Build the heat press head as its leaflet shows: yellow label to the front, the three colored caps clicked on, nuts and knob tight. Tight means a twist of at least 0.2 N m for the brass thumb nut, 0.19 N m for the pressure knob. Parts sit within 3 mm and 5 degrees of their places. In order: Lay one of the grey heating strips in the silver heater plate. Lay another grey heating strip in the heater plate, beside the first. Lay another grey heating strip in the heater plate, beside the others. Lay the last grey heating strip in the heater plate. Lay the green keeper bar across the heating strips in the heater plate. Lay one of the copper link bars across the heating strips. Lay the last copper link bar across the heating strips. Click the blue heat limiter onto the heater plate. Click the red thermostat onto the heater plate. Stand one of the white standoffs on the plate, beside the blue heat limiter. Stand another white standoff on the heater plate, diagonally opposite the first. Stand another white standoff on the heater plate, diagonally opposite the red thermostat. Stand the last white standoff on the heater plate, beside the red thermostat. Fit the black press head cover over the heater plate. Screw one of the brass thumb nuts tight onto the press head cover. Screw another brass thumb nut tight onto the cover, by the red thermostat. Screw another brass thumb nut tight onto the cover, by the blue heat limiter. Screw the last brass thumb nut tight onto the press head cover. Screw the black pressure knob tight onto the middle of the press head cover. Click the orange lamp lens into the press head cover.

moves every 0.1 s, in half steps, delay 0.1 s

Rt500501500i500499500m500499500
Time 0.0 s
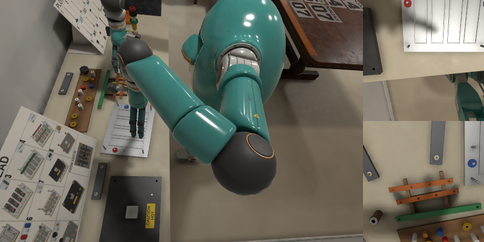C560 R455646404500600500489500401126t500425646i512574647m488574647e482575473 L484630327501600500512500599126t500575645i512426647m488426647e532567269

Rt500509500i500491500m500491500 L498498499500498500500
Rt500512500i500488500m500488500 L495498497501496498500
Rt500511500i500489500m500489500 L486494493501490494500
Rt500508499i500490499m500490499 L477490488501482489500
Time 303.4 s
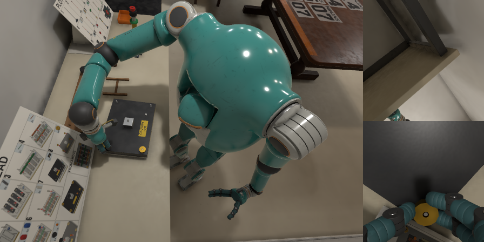C560 R443682319500600500558500418013t500484644i512510645m488518646e442634393 L575734270409484462540442429126t500575645i512426647m488426647e610672304

R496500495500510500500
hold
hold
R493498496499506502500
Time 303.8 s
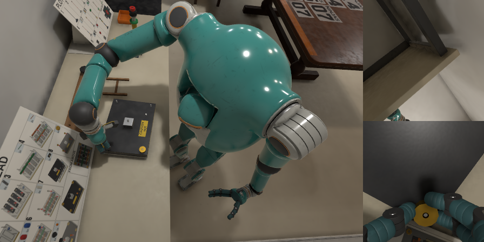C560 R443682319501600500552500414012t500484644i512509644m488518646e442634393 L575734270409484462540442429126t500575645i512426647m488426647e610672304

R493498496499512502500
R493500496499520502500
R494500495499524502500i500492496m500474489
R493498496500518500500
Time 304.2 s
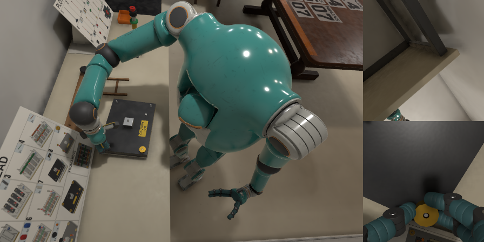C560 R443682319500600500543500410012t500485644i512509644m488519646e443635393 L575734270409484462540442429126t500575645i512426647m488426647e610672304

Ri500494497
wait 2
Rt500513495i500497499m500486496
Rt500499500i500499500m500499500
Rt500498500i500501500m500501500
Rt500497500i500503500m500502500
Rt500497500i500504500m500503500
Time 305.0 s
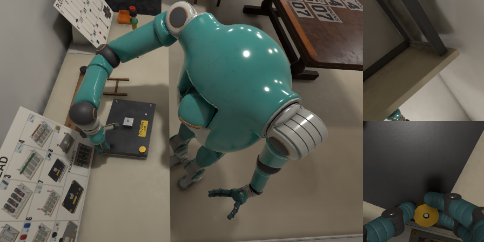C560 R443682319501600500538500408016t500482644i512509644m488521647e443636393 L575734270409484462540442429126t500575645i512426647m488426647e610672304

Rt500493500i500513501m500506500
Rt500494501i500517502m500507500
Rt500495501i500518502m500504500
Rt500497501i500510501m500500499
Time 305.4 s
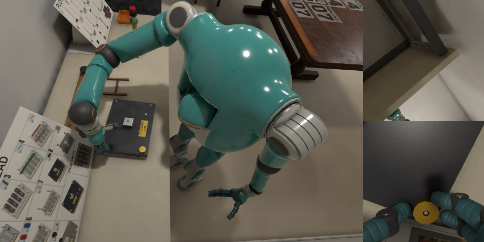C560 R442682318500600500538500407028t500477645i512519645m488526647e443635392 L575734270409484462540442429126t500575645i512426647m488426647e610672304

Ri500502501m500498500
Rm500498500
Rt500499500i500497500
R501492498
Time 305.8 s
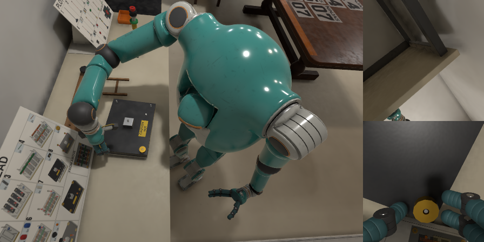C560 R442682318500600500538500407035t500474645i512527647m488526647e443635392 L575734270409484462540442429126t500575645i512426647m488426647e610672304

R500478500i500499500
R500468500500488500500
R500472500500466500500
R500480500500442500500
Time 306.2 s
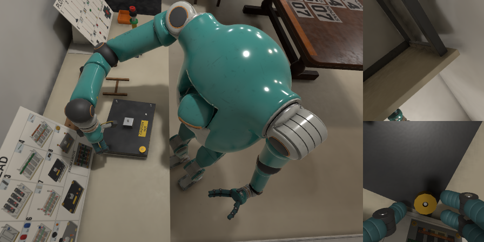C560 R442677318500600500544500410035t500474645i512526647m488525647e442634392 L575734270409484462540442429126t500575645i512426647m488426647e610672304

R500488500500424500500e480460503
R500492500500414500500e479456505
R500492500500412500500
R500492500500410500500
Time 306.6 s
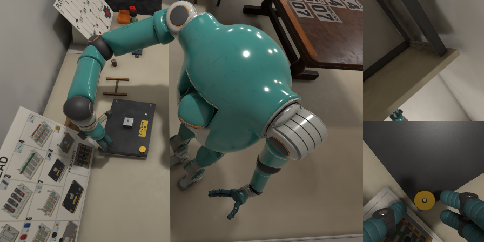C560 R442675318500600500586500449035t500474645i512526647m488525647e438626393 L575734270409484462540442429126t500575645i512426647m488426647e610672304

R498492499500410500500
R498492499501410498500
R500492500499410497500
R500492500498410499500
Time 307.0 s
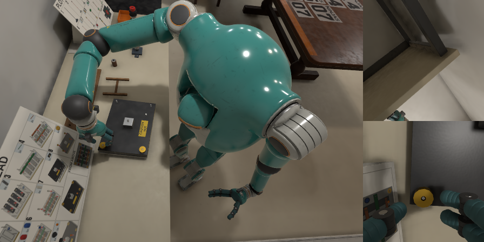C560 R442673318500600500599500514035t500474645i512526647m488525647e436621392 L575734270409484462540442429126t500575645i512426647m488426647e610672304

R500494500500412500500
R500492500500412500500
R500492500500410500500
R500492500500410500500
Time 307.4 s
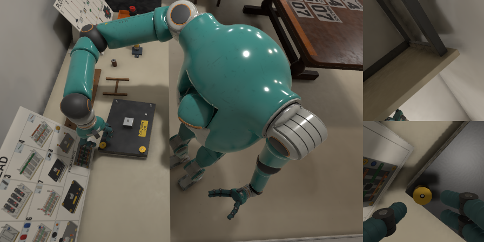C560 R442671318500600500569500572035t500474645i512526647m488525647e435617393 L575734270409484462540442429126t500575645i512426647m488426647e610672304

R500492500500410500500
R500494500500410500500
R500492500500410500500
R500492500501410498500
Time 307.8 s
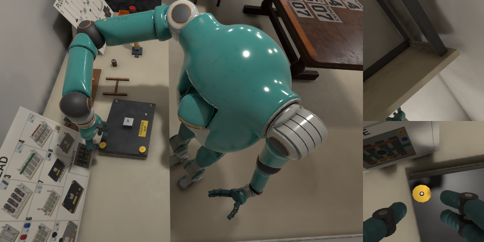C560 R442670318500600500509500600035t500474645i512526647m488525647e434613393 L575734270409484462540442429126t500575645i512426647m488426647e610672304

R500492500501410498500
R500492500500410500500
R500492500500410500500
R500494500500412500500
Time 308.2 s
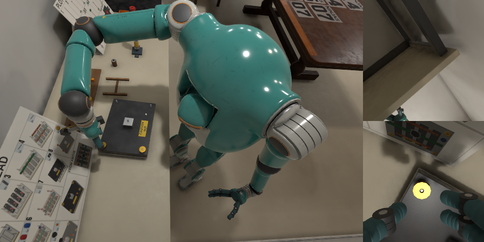C560 R442668318500600501445499583035t500474645i512526647m488525647e433610392 L575734270409484462540442429126t500575645i512426647m488426647e610672304

R500492500500410500500
R500492500500410500500
R500492500500410500500
R500494500500410500500
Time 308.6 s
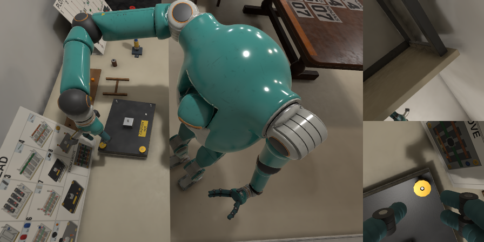C560 R442666318499600500403499523035t500474645i512526647m488525647e432606392 L575734270409484462540442429126t500575645i512426647m488426647e610672304

R500494500501410498500
R500494500501414498500
R500498500500420500500
R500502500498434499500
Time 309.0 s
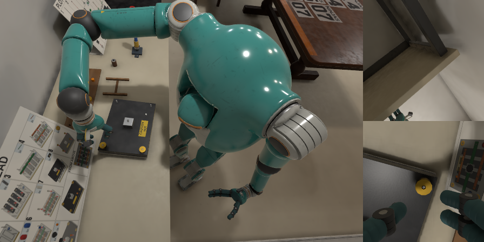C560 R442665318499600500408499460035t500474645i512526647m488525647e432604392 L575734270409484462540442429126t500575645i512426647m488426647e610672304

R500502500500452500500
R499502502500470500500
R500500500500486500500
hold
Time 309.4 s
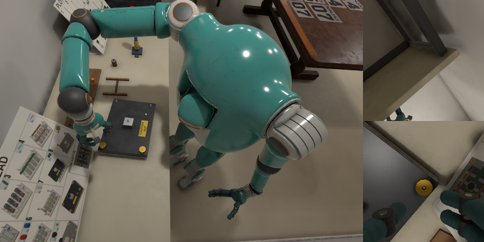C560 R442666318499600500421499439035t500474645i512526647m488525647e432604393 L575734270409484462540442429126t500575645i512426647m488426647e610672304

hold
hold
B498498495
B492493482
B484487464
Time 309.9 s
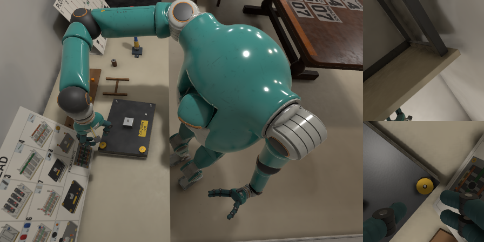C560 R442666320499600500421499439035t500474645i512526647m488525647e432604394 L574735270408484463539442428126t500575645i512426647m488426647e610672304

B477483449
B474480441
R502500501 B474479441
B477481447
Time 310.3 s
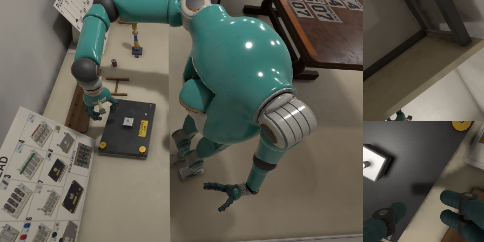C560 R443666354499600500411499454035t500474645i512526647m488525647e447604429 L565734281403484480526442423126t500575645i512426647m488426647e606672308

B482486460
B490493478
hold
hold
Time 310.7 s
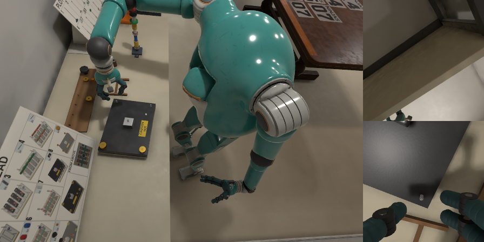C560 R447665369499600499408499461035t500474645i512526647m488525647e456604443 L562734287402484487520442421126t500575645i512426647m488426647e604672310

hold
hold
hold
hold
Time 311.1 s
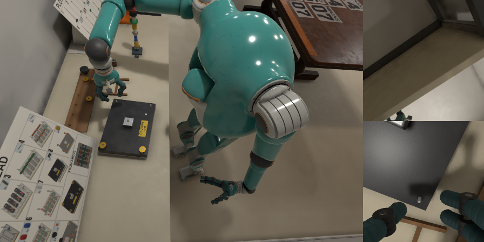C560 R446666368499600500408499461035t500474645i512526647m488525647e456604442 L561734286402484487520442421126t500575645i512426647m488426647e604672310

hold
R484496505
R467494512
R442494520
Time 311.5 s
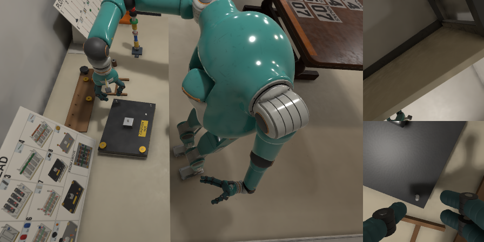C560 R444665368499600500408499461035t500474645i512526647m488525647e456604442 L561734286402484487520442421126t500575645i512426647m488426647e604672310

R425498527
R412502531
R407506533
R412518531
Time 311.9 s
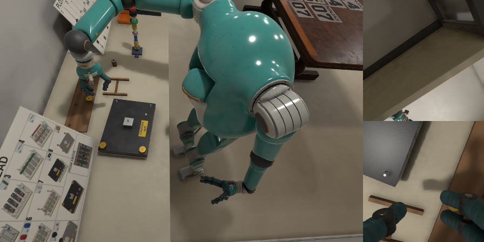C560 R427665374500600500408500461035t500474645i512526647m488525647e456602444 L561734287402484487520442421126t500575645i512426647m488426647e604672310

R424532526
R445552519500498500500
R464562513
R483554507
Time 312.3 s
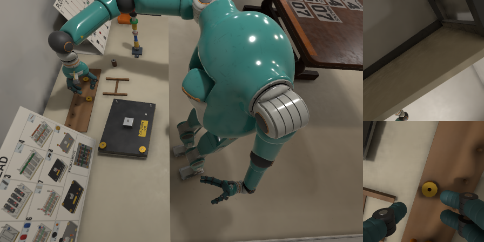C560 R412675379501600500408501460035t500474645i512526647m488525647e456607439 L561734287402484487520442421126t500575645i512426647m488426647e604672310

R495538502
R500522500
hold
R500500500
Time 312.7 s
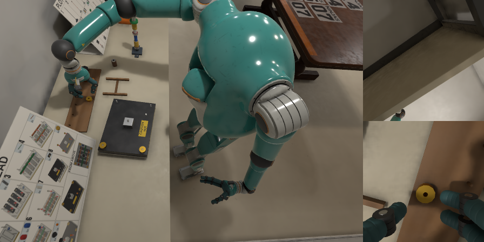C560 R411681380500600500408500460035t500474645i512526647m488525647e456610438 L561734286402484487520442421126t500575645i512426647m488426647e604672310

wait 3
R500502500
R500512500
R501524498
R501536498
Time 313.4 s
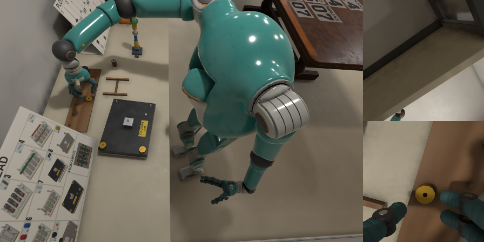C560 R411682380500600500408500460035t500474645i512526647m488525647e456610438 L561734287402484487520442421126t500575645i512426647m488426647e604672310

R500540500500502500500
R500534500
R500524500
R500514500
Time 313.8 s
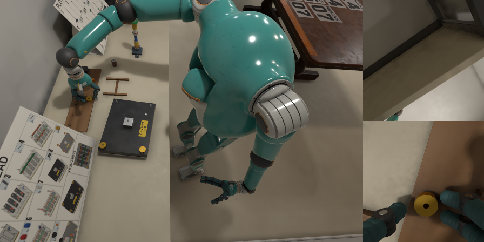C560 R411689380500600500408500461035t500474645i512526647m488525647e457614437 L561734286402484487520442421126t500575645i512426647m488426647e604672310

hold
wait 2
Rt500505500i500495500m500495500
hold
Rt500505500i500495500m500495500
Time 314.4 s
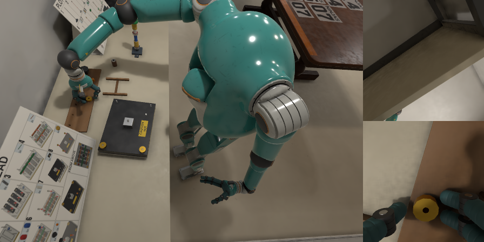C560 R411691380500600500408500461031t500476645i512524647m488524647e457615436 L561734287402484487520442421126t500575645i512426647m488426647e604672310

Rt500505500i500495500m500495500
Rt500503499i500497499m500497499
Rt500511496i500491497m500491497
Rt500503499i500497499m500497499
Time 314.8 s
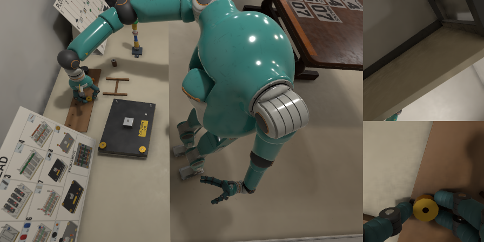C560 R411691380500600500408500461021t500481645i512519647m488519647e457615436 L561734287402484487520442421126t500575645i512426647m488426647e604672310

Rt500508497i500493498m500493498
Rt500514495i500489497m500489497
Rt500516494i500488496m500487496
R500492500t500515494m500488496
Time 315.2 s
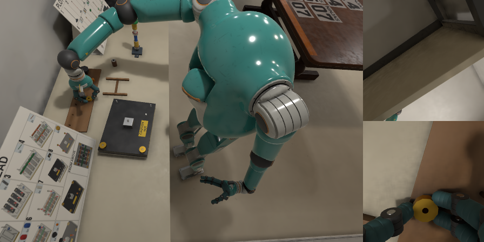C560 R411691380500600500408500461016t500483644i512517646m488517646e457615436 L561734286402484487520442421126t500575645i512426647m488426647e604672310

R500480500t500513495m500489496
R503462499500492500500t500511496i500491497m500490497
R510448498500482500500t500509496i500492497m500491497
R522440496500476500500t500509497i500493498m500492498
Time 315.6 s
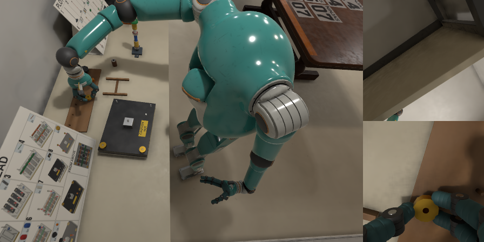C560 R412685380500600500410500457016t500483644i512516646m488516646e456611439 L561734286402484487520442421126t500575645i512426647m488426647e604672310

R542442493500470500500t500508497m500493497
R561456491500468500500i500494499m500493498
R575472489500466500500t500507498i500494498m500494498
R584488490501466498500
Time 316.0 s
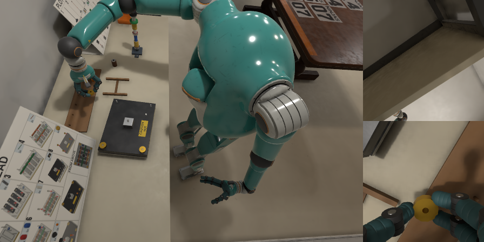C560 R420675378499600500419499441016t500483645i512517646m488516646e456606443 L561734287402484487520442421126t500575645i512426647m488426647e604672310

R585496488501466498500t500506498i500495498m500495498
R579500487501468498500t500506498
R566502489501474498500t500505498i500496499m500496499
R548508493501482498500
